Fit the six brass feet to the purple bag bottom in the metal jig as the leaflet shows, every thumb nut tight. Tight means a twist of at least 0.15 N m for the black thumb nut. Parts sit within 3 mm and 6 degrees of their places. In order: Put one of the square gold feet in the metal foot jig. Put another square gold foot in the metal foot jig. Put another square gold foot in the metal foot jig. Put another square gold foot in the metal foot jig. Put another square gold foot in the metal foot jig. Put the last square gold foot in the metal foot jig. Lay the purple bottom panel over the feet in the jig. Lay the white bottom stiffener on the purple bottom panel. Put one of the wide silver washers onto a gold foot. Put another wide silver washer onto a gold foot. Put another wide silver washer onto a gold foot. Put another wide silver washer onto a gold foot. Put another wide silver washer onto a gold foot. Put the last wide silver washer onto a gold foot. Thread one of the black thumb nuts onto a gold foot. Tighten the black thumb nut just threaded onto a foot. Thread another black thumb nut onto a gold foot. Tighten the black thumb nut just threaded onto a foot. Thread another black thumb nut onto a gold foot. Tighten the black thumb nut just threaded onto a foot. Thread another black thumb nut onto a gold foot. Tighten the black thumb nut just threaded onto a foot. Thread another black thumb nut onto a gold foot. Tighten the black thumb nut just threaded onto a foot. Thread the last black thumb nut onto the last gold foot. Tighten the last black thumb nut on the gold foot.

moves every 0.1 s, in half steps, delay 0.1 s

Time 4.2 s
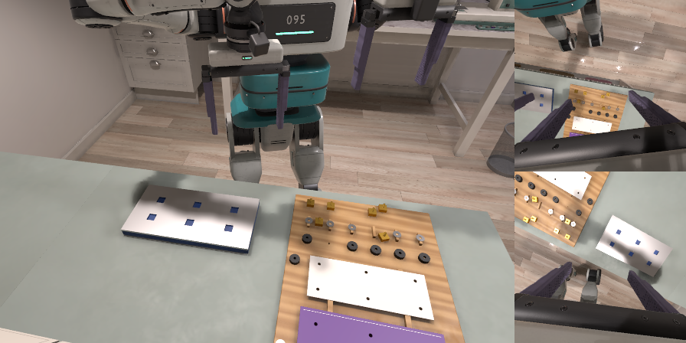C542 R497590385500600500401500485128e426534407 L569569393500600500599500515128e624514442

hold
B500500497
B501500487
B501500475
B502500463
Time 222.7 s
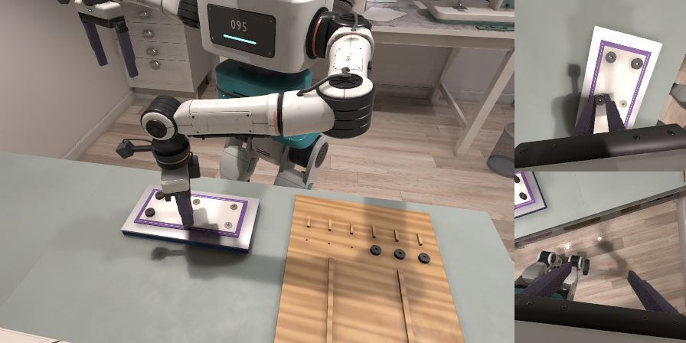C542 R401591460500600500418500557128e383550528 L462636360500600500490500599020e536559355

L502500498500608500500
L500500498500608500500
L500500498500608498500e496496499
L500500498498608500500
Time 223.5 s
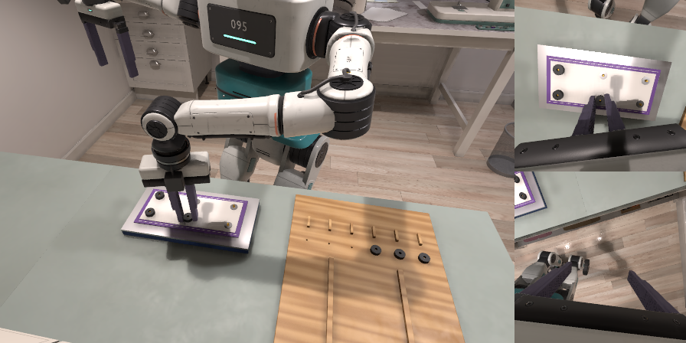C542 R401591460500600500418500557128e383550528 L462636360500600501600500500020e536560355

L500500498498608500500
L500500498498608500500e498494500
L500500498500608500500
L500500498500608500500
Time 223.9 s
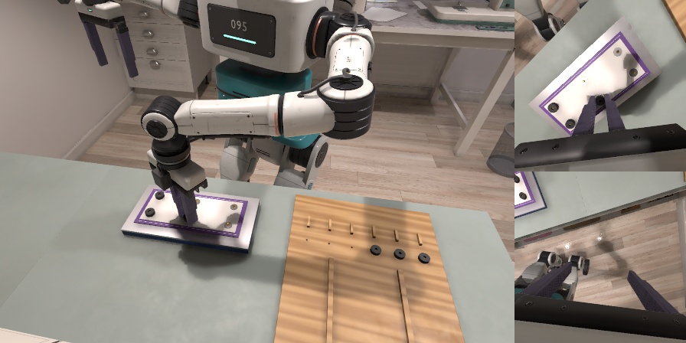C542 R401591460500600500418500557128e383550528 L462636360500600501559500419020e536560355

L500500498498602500510
L500500500498564500509
hold
L500500500500502500500
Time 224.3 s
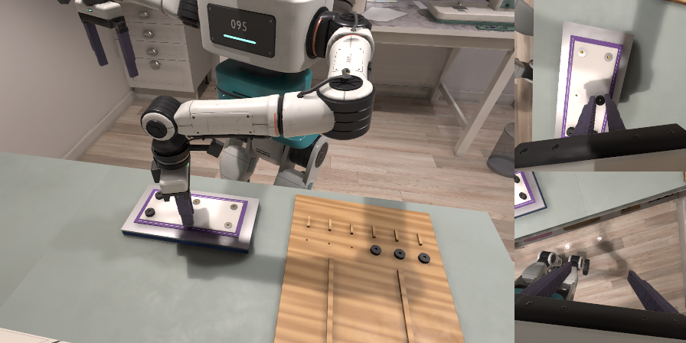C542 R401591460500600500418500557128e383550528 L462636360500600500514500401020e536560355

hold
hold
hold
hold
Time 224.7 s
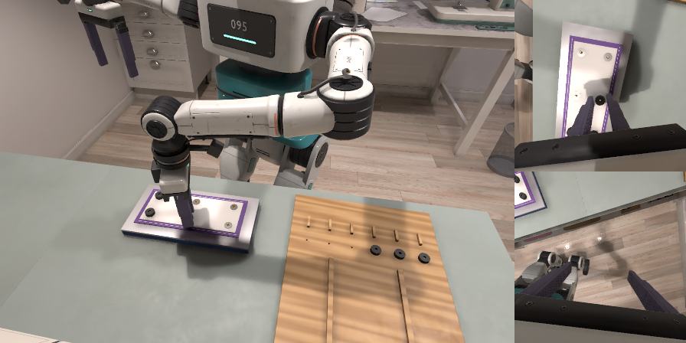C542 R401591460500600500418500557128e383550528 L462636360500600500514500401029e536560355

L498500500500492500500
L498500500500454500500
L500500500500414500500
L500500500500396500500
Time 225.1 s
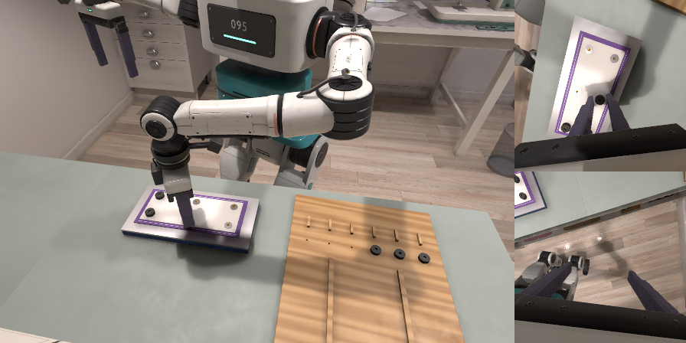C542 R401591460500600500418500557128e383550528 L462636360500600500538500407029e536560355

L500500500500392500500e500494498
L500500500500390500500
L500500500500390500500
L502500500500392500500
